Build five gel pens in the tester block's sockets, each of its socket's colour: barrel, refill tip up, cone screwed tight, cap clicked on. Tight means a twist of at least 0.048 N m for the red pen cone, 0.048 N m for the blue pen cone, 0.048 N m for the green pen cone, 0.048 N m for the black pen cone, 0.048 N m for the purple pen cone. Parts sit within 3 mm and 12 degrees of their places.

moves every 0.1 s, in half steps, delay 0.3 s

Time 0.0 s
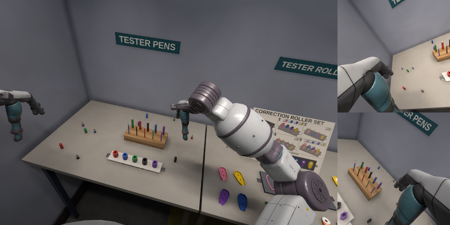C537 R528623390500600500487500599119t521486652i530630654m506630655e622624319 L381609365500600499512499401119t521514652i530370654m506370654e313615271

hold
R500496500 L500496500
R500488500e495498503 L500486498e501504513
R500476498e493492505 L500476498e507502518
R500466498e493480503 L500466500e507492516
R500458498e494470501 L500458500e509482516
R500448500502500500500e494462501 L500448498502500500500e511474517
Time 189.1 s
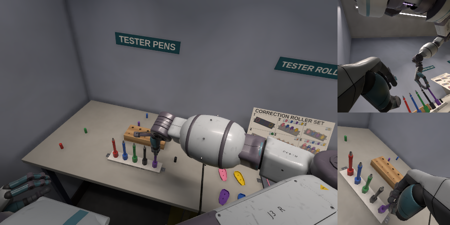C537 R499654377498599489509511599001t522547652i534566654m509571654e590570294 L396660331573526563480597483030t522467654i530417655m506416654e333647188

R498500502501582496500e457504581
R498500500498560498500t501509497i499496498m499493496
R500500500498530498500t500503499i500499500m500498499
Rt500499500i500501500m500501500
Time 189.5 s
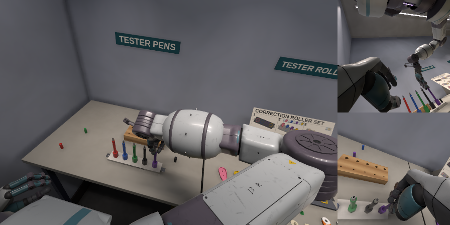C537 R499654378491599493571511570001t522547652i534566654m509571655e582571311 L396660331573526563480597483030t522467654i530417655m506416654e333647188

hold
Rt500499500i500501500m500501500
Ri500501500m500502500
Rt500497500i500503500m500504500
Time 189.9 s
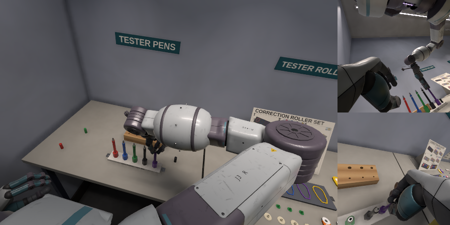C537 R499654378491599494583511554004t521545653i534567655m509572655e580571315 L396660331573526563480597483030t522467654i530417655m506416654e333647188

Rt500492500i501511500m501508499
Ri500512500m500508500
Ri499508500m500503500
hold
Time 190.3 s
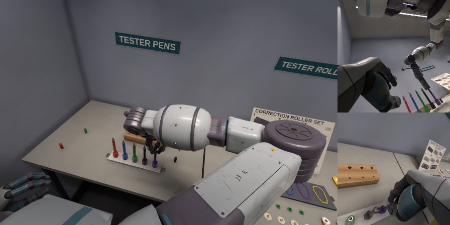C537 R499654378491599494583511555009t521543653i534570654m509575655e580571315 L396660331573526563480597483030t522467654i530417655m506416654e333647188

Rt500500501
hold
R500498500500482500500
R500496500500458500500
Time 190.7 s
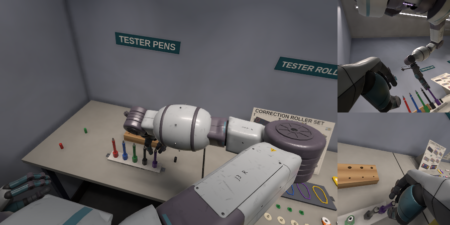C537 R499654378491599494583511555022t521537653i533580654m509579654e580571315 L396660331573526563480597483030t522467654i530417655m506416654e333647188

R502494498500432500500e535488438
R503494496500410500500
R502494498500404502500e543488411
R502496498502408502500
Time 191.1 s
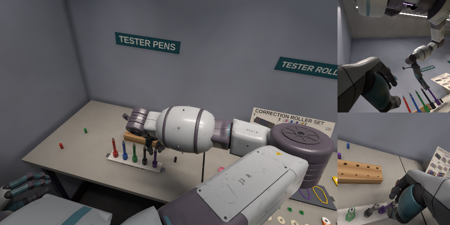C537 R499653378494599491564511576022t521537654i533580654m509579654e584570308 L396660331573526563480597483030t522467654i530417655m506416654e333647188

R502494500502412502500
R502494500502418502500e520496441
R504496501499424504500
R502496500499426504500e505480477
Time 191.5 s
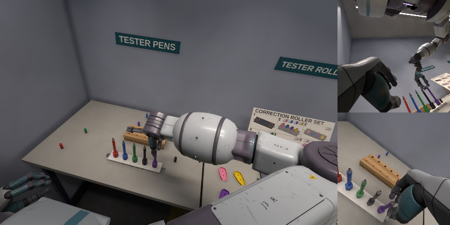C537 R499652378501599489500511599022t521537654i533580654m509579654e591569292 L396659331573526563480597483030t522467654i530417655m506416654e333647188

R502498500500430502500
R502496500500434502500e498486500
R502498500500436502500
R502498502500436502500
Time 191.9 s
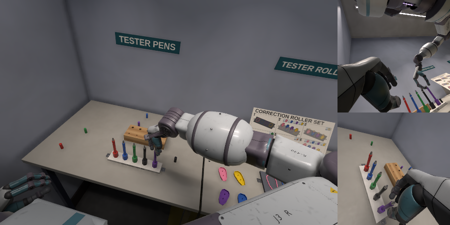C537 R500651378507599491447511584022t521537654i533580654m509579654e592565287 L396660331573526563480597483030t522467654i530417655m506416654e333647188

R500502500498434502500e490496529
R500500502498432502500
R500498502498430502500
R500502500498422502500e482512549
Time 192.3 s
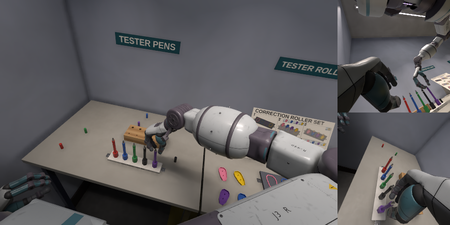C537 R500651378510599495413511549022t521537654i533580654m509579654e591565290 L396660331573526563480597483030t522467654i530417655m506416654e333647188

R500502502498414500500
R499502504498404500500e468512573
R498504502498394500500e458510585
R498504502498388500500
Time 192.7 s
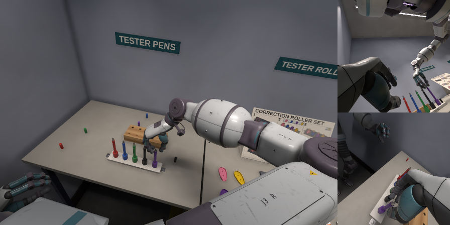C537 R500650378510599501401510493022t521537654i533580654m509579654e588567300 L396659331573526563480597483030t522467654i530417655m506416654e333647188

R498502502498386498500e448498585
R498506500496386497500
R498504502498388498500e448490571
R498508500498388498500
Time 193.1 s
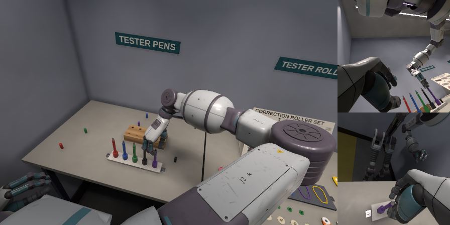C537 R500652379505599509438510422022t521537654i533580654m509579654e579569316 L396660331573526563480597483030t522467654i530417655m506416654e333647188

R498506500499388496500t500501500e459486549
R498506500499402496500t500505500i500497500m500496500
R498504500501424496500t500506500i500496500m500495500e479486522
R500504500500454498500t500506500i500495500m500495500
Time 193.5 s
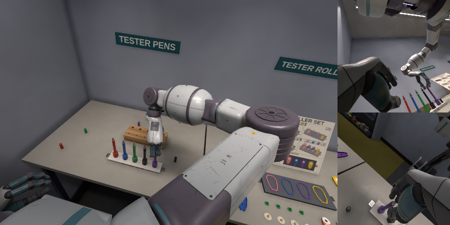C537 R499653379497599510517511402022t521537654i533580654m509579654e569568329 L396660331573526563480597483030t522467654i530417655m506416654e333647188

R500500500500480498500t500505500i500495500m500495500
Rt500505500i500495500m500495500
Rt500505500i500495500m500495500
Rt500500499i500495500m500499500
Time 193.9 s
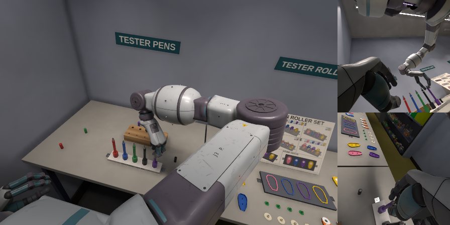C537 R499654379494599509553511416009t521544654i533574655m509573654e567566332 L396660331573526563480597483030t522467654i530417655m506416654e333647188

R500500500500516500500t500505498i500498499m500498499
R502500500500538500500t501512496i499497498m500496497
R502502500500568500500t502517495i499496498m499494497e513508486
R502502500500594500500t502516495i499494498m499493497
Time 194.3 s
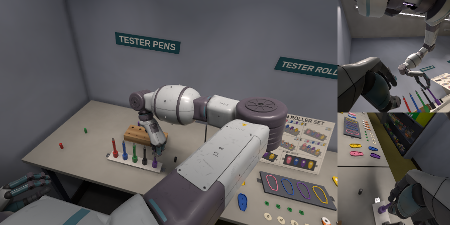C537 R499653379495599509549510414005t521545654i534570655m509571655e567566332 L396660331573526563480597483030t522467654i530417655m506416654e333647188

R502500500500608500500t502515495i499493498e535512460
R504502499500612502500i498492497m500493497
R504502499500614502500i498492497e548508436
R503502496502614502500t502514495m500493497
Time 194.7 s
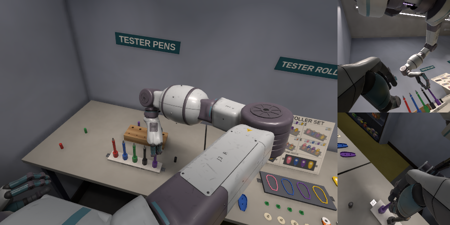C537 R499654379502599510488511401001t521549653i534571655m508570654e571569327 L396660331573526563480597483030t522467654i530417655m506416654e333647188

R502500498502612502500e552502417
R502502498502612502500
R500502498502608502500e544492415
R501502496502598502500
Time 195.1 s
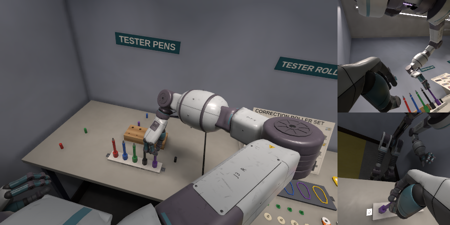C537 R500653379510599505417511445000t521549653i534571654m509569654e581570312 L396660331573526563480597483030t522467654i530417655m506416654e333647189

R500500498502590502500e528484432
R500500498502580502500
R500500498504570501500
R500502498504566501500
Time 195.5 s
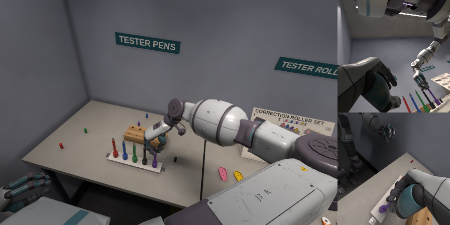C537 R500654378511599497402511516000t521549653i534571654m509569654e589567297 L396659331573526563480597483030t522467654i530417655m506416654e333647188

R500500500502566500500e508486473
R498500500502564500500e509504475
R498500500502564500500e511530478
R500502500502566500500
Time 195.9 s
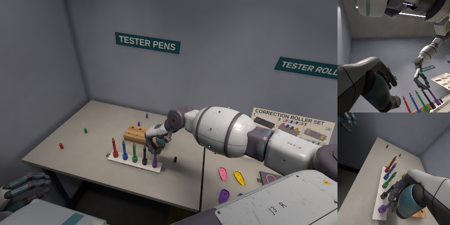C537 R500654378508599492423511563000t521549653i534571654m509569654e591564289 L396659331573526563480597483030t522467654i530417655m506416654e333647189

R500500500502566498500
R498500500502568498500
R498500502502572498500
R498500502500578498500e485504544
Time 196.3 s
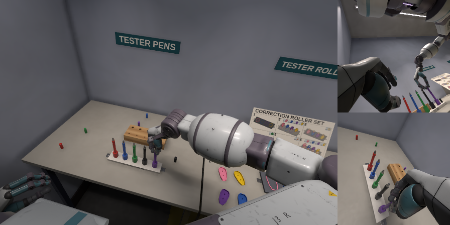C537 R500654378503599489462511592000t521549653i534571654m509569654e593569287 L396659331573526563480597483030t522467654i530417655m506416654e333647188

R498500502500586498500
R498500502500592498500e468502577
R498502502500598498500
R498502502500594498500e452504592
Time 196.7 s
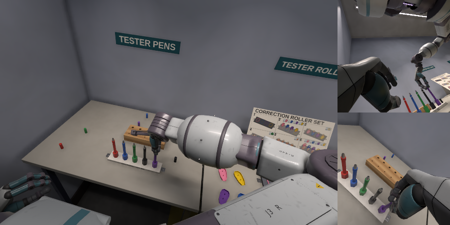C537 R499653378497599489520511597000t519549652i534570654m509570654e590571295 L396659331573526563480597483030t522467654i530417655m506416654e333647188

R498502502498578498500t506515495i499496499
R498502500498554498500
R498502500498526498500
hold
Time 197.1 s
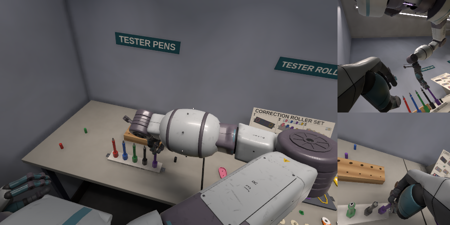C537 R499653378490599494576511563000t516550652i533567653m509570654e582572311 L396660331573526563480597483030t522467654i530417655m506416654e333647188

hold
hold
R500502500498478500500t504508498i499498499m500495498
R500502500498454500500t501501500i500499500m500499500e519490465
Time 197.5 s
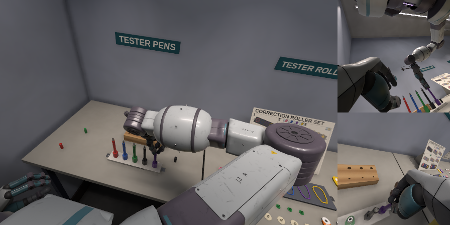C537 R499653378491599495583511554000t516550652i533567653m509571655e580573314 L396659331573526563480597483030t522467654i530417655m506416654e333647188

R500502500500444500500t500499500i500501500m500501500
R502502500500448500500
R502502498500468502500t500500499i500501500m500502500
Rt500499500i500501500m500502500
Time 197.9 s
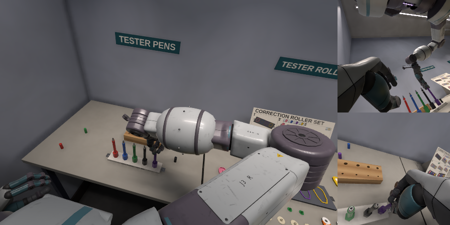C537 R499653378494599492566510575000t515549652i534568654m509571655e583571309 L396659331573526563480597483030t522467654i530417655m506416654e333647189

Rt500496500i500504500m500505500
R500502500500500500500t503489500i500510500m500509500
Rt505490501i500513501m500511500
R500500500i500508501m500505500
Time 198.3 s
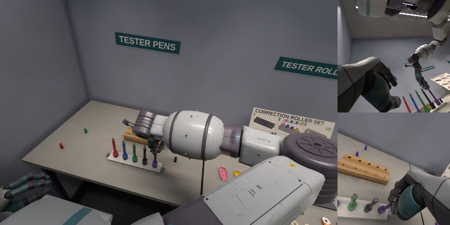C537 R499653378494599491554511583004t515547652i534570653m509573654e586572304 L396660331573526563480597483030t522467654i530417655m506416654e333647188

Rt503497501i500501501m500499500
R500500500500496500500
R500500500500478500500e510492480
R500500500500456500500
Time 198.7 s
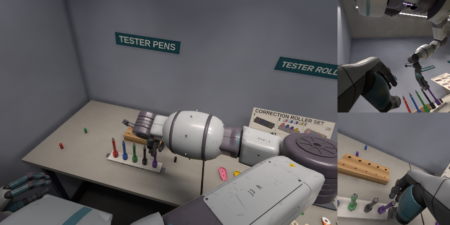C537 R499654378494599491554511583024t520537653i534581655m509581654e586572304 L396660331573526563480597483030t522467654i530417655m506416654e333647188

R502500498500446500500
R502500498500448502500
R502498500502468502500
hold
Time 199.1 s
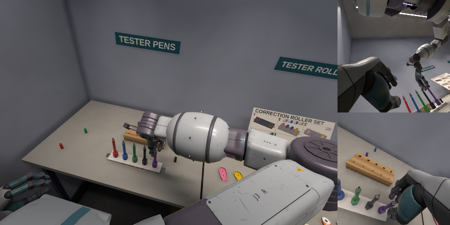C537 R499654378498599489530511595022t521536653i534579655m509579654e589571298 L396660331573526563480597483030t522467654i530417655m506416654e333647189

hold
R500502502500500500500
hold
R500490500500498500500t501499500i500502500m500501500e500488500
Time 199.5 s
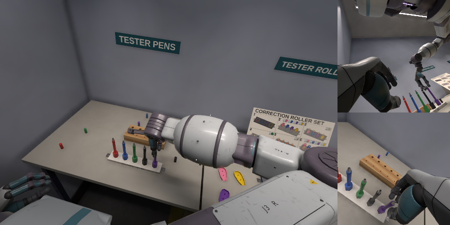C537 R499654378498599490516510598022t521536653i534579655m509579654e590571294 L396660331573526563480597483030t522467654i530417655m506416654e333647188

R498468500500494500500e501478494
R496460499500474500500e504480480
R494468501500446500500m500501500e511484466
R494480501498428502500e511490466
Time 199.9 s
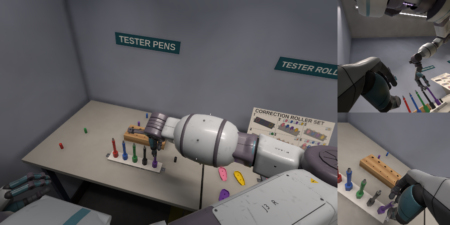C537 R499651378499599490514510598024t521536653i534580655m509580654e590569294 L396660331573526563480597483030t522467654i530417655m506416654e333647188

R495486503498424502500e504482478
R495488505500428502500e503478486
R493490505500430502500e501486496
R493494503500430502500e496494507
